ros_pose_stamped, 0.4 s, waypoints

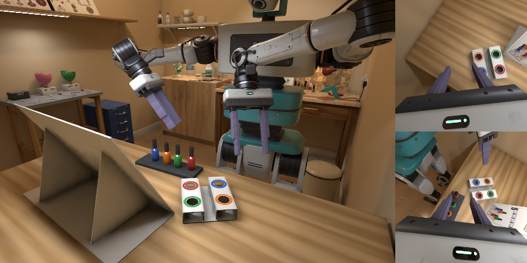R 356 -199 182, -11 56 -82, 95 29 7, 56. L 365 55 144, 41 26 -87, 54 -84 0, 66. Camera 934 194 413, -83 -44 -35, -47 88 0
right_pose: {position: {x: 0.3558, y: -0.1987, z: 0.1816}, orientation: {x: -0.559, y: -0.773, z: -0.204, w: 0.220}}
right_gripper: {position: 0.0562}
left_pose: {position: {x: 0.3653, y: 0.0547, z: 0.1443}, orientation: {x: -0.928, y: -0.274, z: -0.241, w: 0.071}}
left_gripper: {position: 0.0657}

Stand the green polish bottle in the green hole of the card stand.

right_pose: {position: {x: 0.3379, y: -0.2057, z: 0.1229}, orientation: {x: -0.593, y: -0.761, z: -0.164, w: 0.207}}
right_gripper: {position: 0.0322}
left_pose: {position: {x: 0.3533, y: 0.0805, z: 0.1540}, orientation: {x: -0.927, y: -0.276, z: -0.239, w: 0.083}}
